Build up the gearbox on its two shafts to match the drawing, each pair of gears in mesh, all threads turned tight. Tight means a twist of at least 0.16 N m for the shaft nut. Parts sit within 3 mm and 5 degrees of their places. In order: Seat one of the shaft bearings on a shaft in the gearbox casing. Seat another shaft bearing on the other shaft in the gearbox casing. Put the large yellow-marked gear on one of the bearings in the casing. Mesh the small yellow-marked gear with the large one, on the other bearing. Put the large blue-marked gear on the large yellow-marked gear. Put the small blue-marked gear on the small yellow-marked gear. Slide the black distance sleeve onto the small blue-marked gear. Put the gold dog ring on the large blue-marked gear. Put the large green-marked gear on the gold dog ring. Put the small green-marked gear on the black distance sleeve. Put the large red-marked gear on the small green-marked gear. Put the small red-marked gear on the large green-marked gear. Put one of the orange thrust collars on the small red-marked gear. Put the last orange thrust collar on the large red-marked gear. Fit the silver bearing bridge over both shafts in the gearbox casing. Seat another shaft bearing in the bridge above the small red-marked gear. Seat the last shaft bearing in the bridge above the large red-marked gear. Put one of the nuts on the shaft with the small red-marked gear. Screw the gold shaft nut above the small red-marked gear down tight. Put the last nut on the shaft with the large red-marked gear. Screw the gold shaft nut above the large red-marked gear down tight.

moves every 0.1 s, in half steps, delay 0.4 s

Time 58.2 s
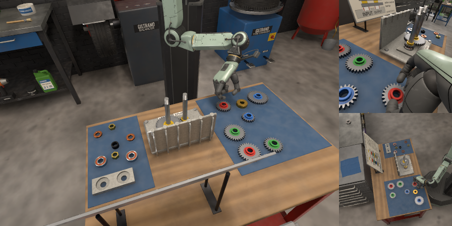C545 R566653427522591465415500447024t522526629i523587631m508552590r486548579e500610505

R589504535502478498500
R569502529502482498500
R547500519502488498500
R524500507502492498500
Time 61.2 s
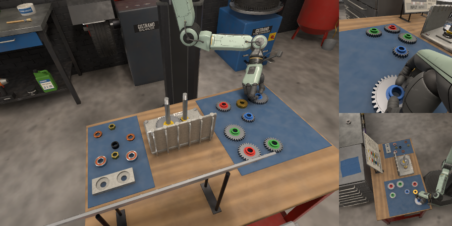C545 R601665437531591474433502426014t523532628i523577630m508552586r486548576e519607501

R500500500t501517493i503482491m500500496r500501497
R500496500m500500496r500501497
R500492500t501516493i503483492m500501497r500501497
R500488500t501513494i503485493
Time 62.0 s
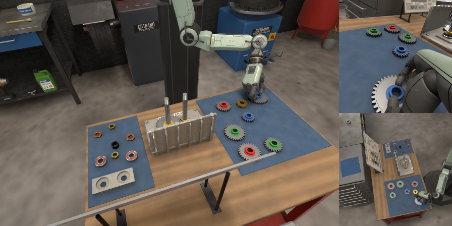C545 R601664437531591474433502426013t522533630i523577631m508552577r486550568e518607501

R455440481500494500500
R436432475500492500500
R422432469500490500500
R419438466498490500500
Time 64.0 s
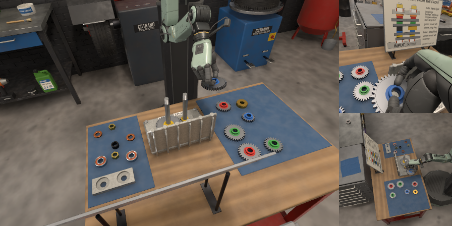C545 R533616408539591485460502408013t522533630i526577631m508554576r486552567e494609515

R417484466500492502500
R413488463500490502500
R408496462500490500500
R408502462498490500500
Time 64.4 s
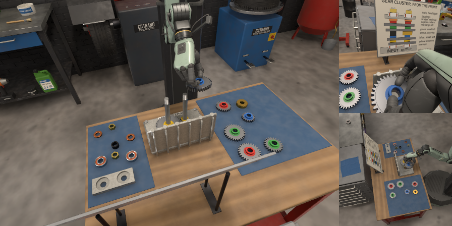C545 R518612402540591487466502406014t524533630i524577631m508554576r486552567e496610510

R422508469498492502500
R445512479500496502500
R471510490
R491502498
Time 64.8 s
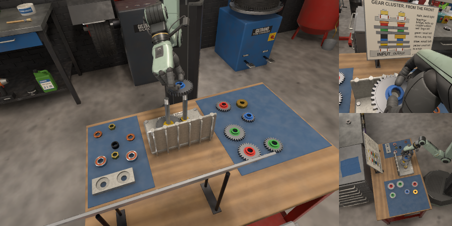C545 R499610394540591491474502403014t524533630i524577631m508554576r486552567e494609498

hold
R500496500
hold
R506500499
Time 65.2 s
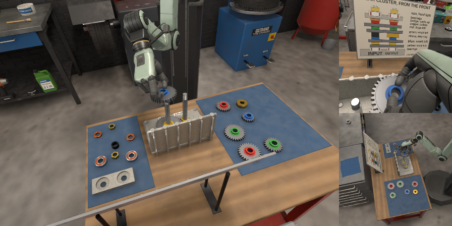C545 R486613389541591493478502402014t524533630i524577631m508554576r486552567e490608491

R517504494
R519510494
R508514498
R500516502
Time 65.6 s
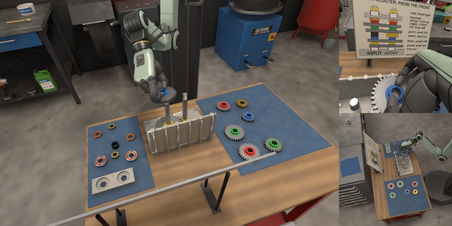C545 R486613388540591492478502402014t524533630i524577631m508554576r486552567e490608492

R498516502
R500516500
R500514500t500518490i503483491
R500516502
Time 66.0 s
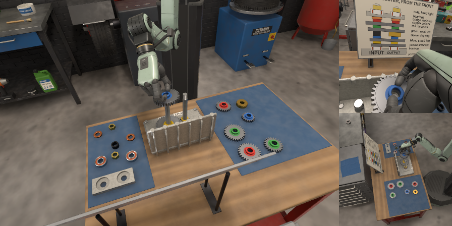C545 R489616387540591493478502402014t524533630i524577631m508554576r486552567e491608493

R500520502
R498530500
R500544498
R498552500
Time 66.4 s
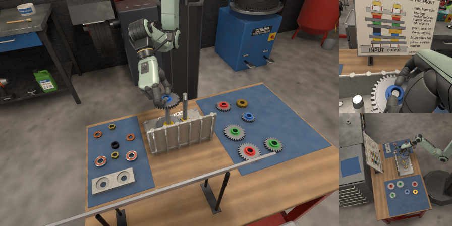C545 R489620387540591492478502402014t524533630i524577631m508554576r486552567e492609495

R498556500
R500556500
R500554500
R500550500498500500500
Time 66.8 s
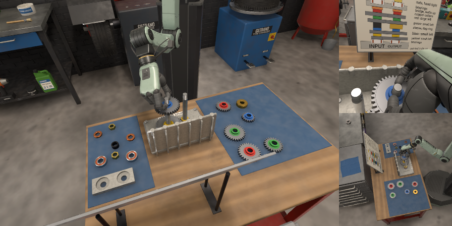C545 R489628387540591493478502402013t523533629i524577632m508554576r486552567e493609498

R500546500
R498536500
R498522500
R500508500
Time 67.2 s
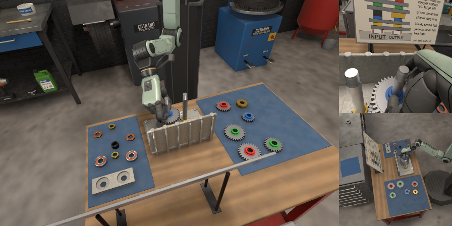C545 R489641388540591493478502402013t523533629i524577632m508554576r486552567e494609502

hold
hold
R500504500t501512495i502487494
Rt500504498i500496498
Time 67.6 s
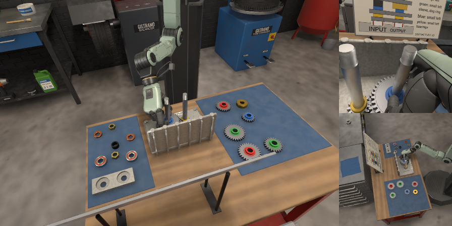C545 R489649388540591492478501402013t523533629i524577632m508554576r486552567e495610504

Rt500499500i500501500
hold
R500502500t500498500i500502500
R500498500
R500488500t500496500i500504500
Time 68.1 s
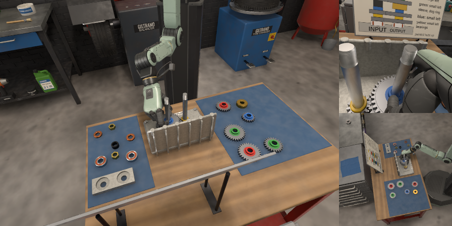C545 R489649388540591492478501402013t523533629i524577632m508554576r486552567e495610504

R496476501t500494500i499507499m500499506r500498505
R489460504500502500500t499494500i498507499m500499507r500498506
R481442506502506500500t499498499m500500507r500499506
R476428511502510500500m500500507r500499507
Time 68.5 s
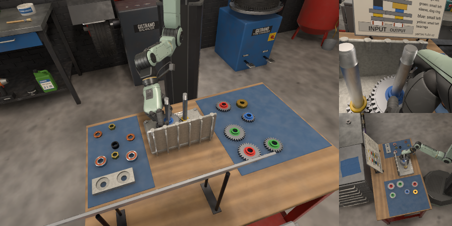C545 R489648387540591492478501402017t523530629i524580632m508554576r486552567e495610503

R472416514500512500500t500501500m500499506r500499506
R485408517500516500500m500499505
R506408521502520500500r500499502
R541426522502520500500
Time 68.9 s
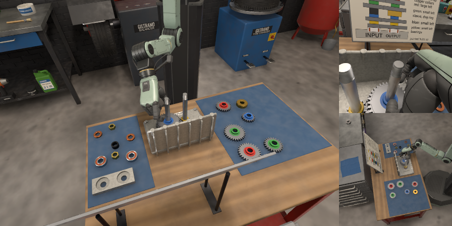C545 R486639388540591491475501403025t522525629i522587631m508553583r486550574e495610503

R572446520500520500500r500500501
R585470517500516500500
R587490515502512500500
R586504511502512498500
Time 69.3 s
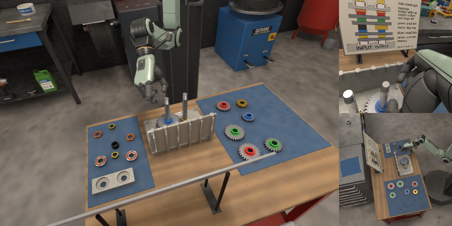C545 R485619392538591485462501408024t522526629i522587631m508552589r487548579e494609502

R584514509500512498500
R584520511500510500500
R584524511500510500500
R584530511500510498500
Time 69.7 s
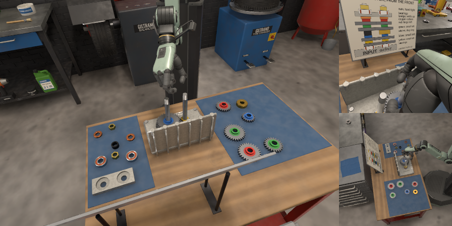C545 R503614396535592481450501413024t522526629i522587631m508552589r487548580e496610507

R586536513500510498500
R587542515502512498500
R587548515502512498500
R587552515500512500500
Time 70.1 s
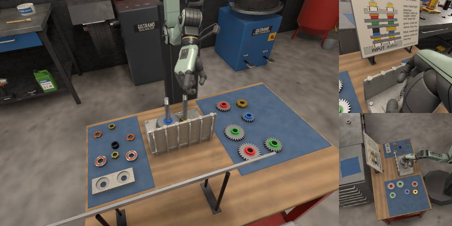C545 R522618398533592477442501418024t522526629i522587631m508552589r487548580e495610510

R586554513500514500500
R586556513502514498500
R584558513502514498500
R580560514502514500500
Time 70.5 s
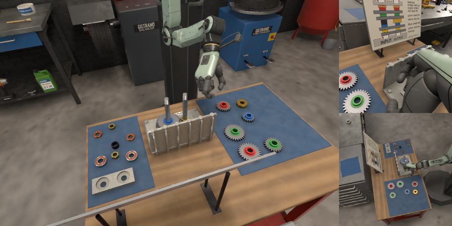C545 R543630402531591473434500425024t522526629i522587631m508552589r487548580e496610507

R579560514502514500500
R578558512500512498500
R563546509500510498500
R544532505502506500500
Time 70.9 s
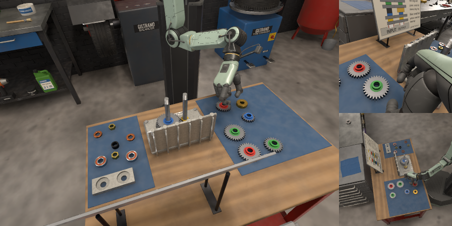C545 R562643404527591470425501434024t522526629i522587631m508552589r487548580e504609501

R523516503502502500500
hold
R500500500
hold
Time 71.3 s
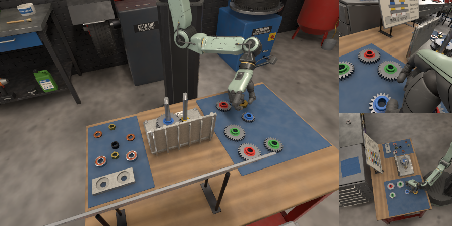C545 R575653406525591468420501440024t522526629i522587631m508552589r487548580e512608496

hold
R505510493
R509524486
R511534485
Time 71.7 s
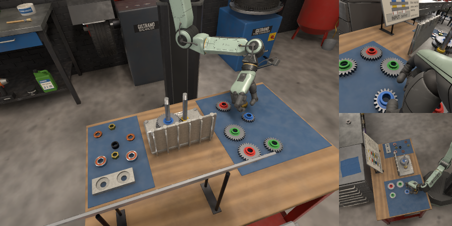C545 R577654407525591468420501440024t522526629i522587631m508552589r487548580e514607495

R512538487
R506532491
R502524498
R500514500
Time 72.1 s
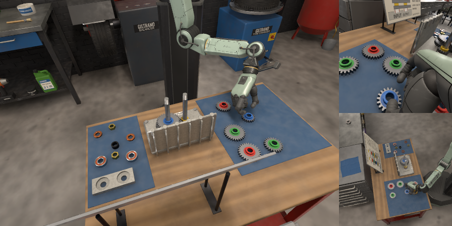C545 R579658404525591468420501440024t522526629i522587631m508552589r487548580e515607494

hold
hold
Rt500501500i500499500
Rt500505500i501495500
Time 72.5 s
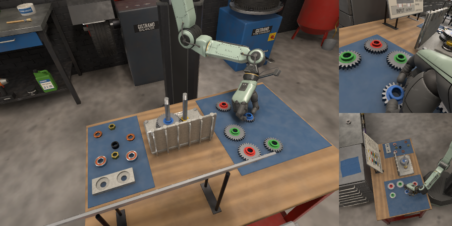C545 R580665403525591468420501440024t522526629i522587631m508552589r487548580e518606492

hold
Ri501495500
Rt500502500i500495500
Rt500497500i500495500
Ri501495500
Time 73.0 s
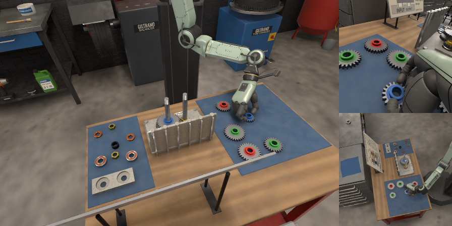C545 R580665403525591468420501440019t522530629i523583631m508552589r487548580e518606492

Rt500503498i500497498m500500499r500500499
Rt500508498i501494497m500500496r500500496
Ri501496497
Rt500507498i501493498m500500496r500500496
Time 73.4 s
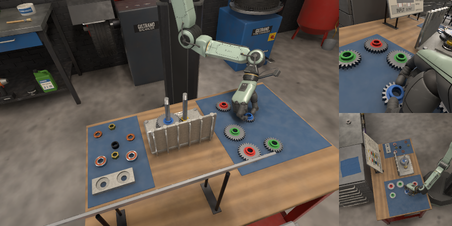C545 R580665403525591468420501440017t522529629i523578631m508552589r487548580e518606492

Rm500500496r500500497
Ri501492497m500500496r500500497
R500494500t500507497i501491496m500500496r500501497
R500488500i502490496m500500496r500501497
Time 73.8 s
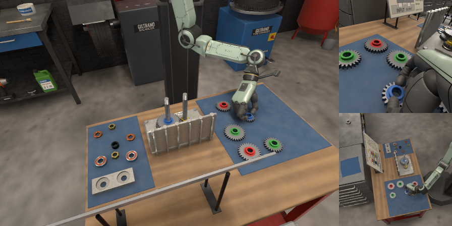C545 R580665403525591468420501440014t522532629i524577630m508552585r487549576e518606492

R498478498t500508497m500500496r500501497
R492470500500502498500r500501497
R474456501500504498500i502489495m500501498r500501497
R451444502500508500500t501510495i502488494r500501498
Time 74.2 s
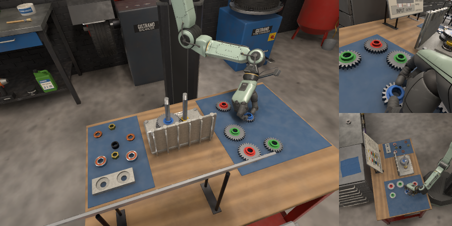C545 R580664403525591468420501440013t522532629i523578631m508552580r487549572e518606492

R435438501500512500500t501512495i502487494m500501499r500501499
R427440503500512502500t501513494i502486493m500501499
R423440504500514502500
R422442506500514500500i503485493
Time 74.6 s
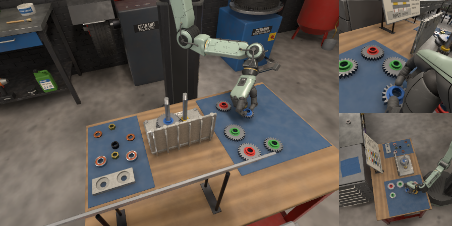C545 R576656403525591468419502442013t522532630i524577631m508553577r486551568e515607493

R422442506500514500500
R422442506500514502500
R422444506500514502500
R421444504498514502500
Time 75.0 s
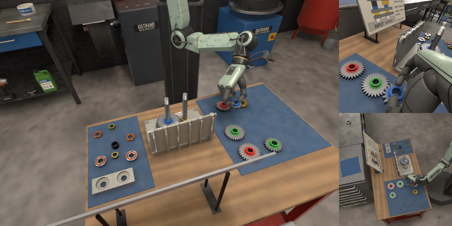C545 R557641404522591465413502451014t523533630i523577631m508554576r486551568e507609498

R419444502498516502500
R418446501500516502500
R416450497500514502500
R415454493500514502500
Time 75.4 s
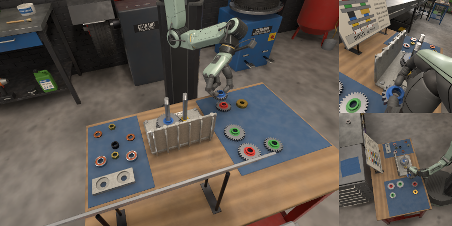C545 R539628405518591463408502460014t523533630i524577631m508554576r486551568e502609501

R414462489500514502500
R415470485498514502500
R431484484498512500500
R454498485500508500500
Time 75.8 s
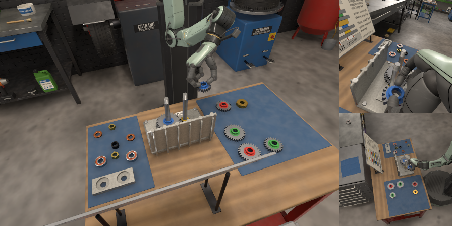C545 R521617405514591462405502470014t523533630i524577631m508554576r486551568e500609502

R476502491
R491500498498502502500
hold
hold
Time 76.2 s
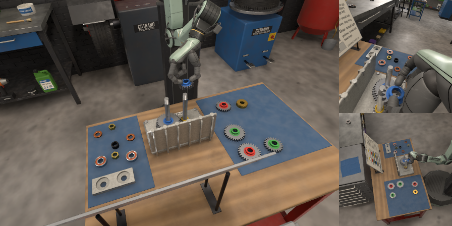C545 R507613402512591461403503477014t523533630i524577631m508554576r486551568e499609501

R503500485
R504500471
R505500466
R506504470
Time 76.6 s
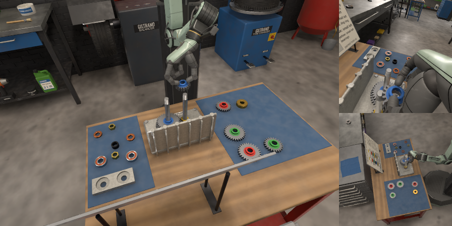C545 R505613401511591460402502478014t523533630i524577631m508554576r486551568e499609501

R505510476
R503516485
R501516494
R500516500
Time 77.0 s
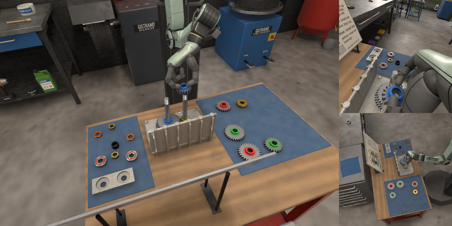C545 R506614395510591461402502478014t523533630i524577631m508554576r486551568e501609495

R500518500
R500518500
R498518502
R498518502
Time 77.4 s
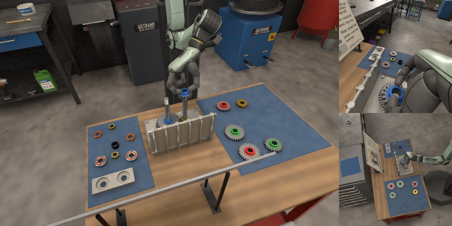C545 R506618393510591461402502478014t523533630i524577631m508554576r486551568e501609495

R500524500500504500500
R500534500500508500500
R500542500500510500500
R500550500500512500500
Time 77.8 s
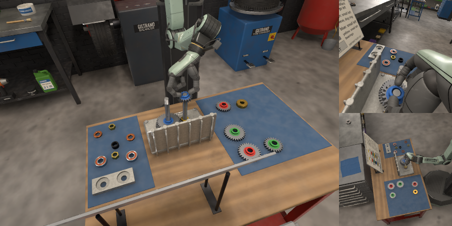C545 R506622393510591460402502478014t523533630i524577631m508554576r486551568e500609498

R500552500
R500552500
R500554500
R500552500
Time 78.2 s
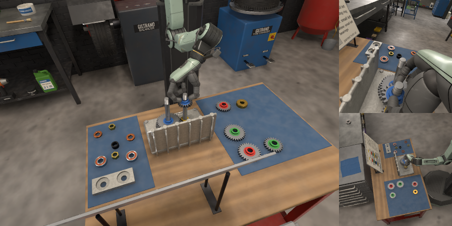C545 R506631393507591460401501486014t523532630i524577631m508554576r486551568e500609499

R500542500
R498528500
R498518500
R500514500
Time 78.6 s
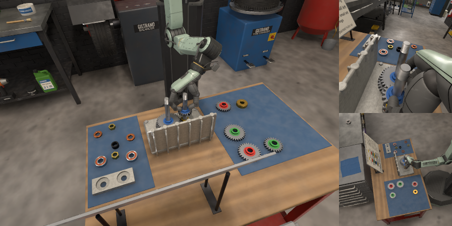C545 R506642393507591460401501486014t523533630i524577631m508554576r486551568e499609501

R500514500
R500512500
R500506500
hold
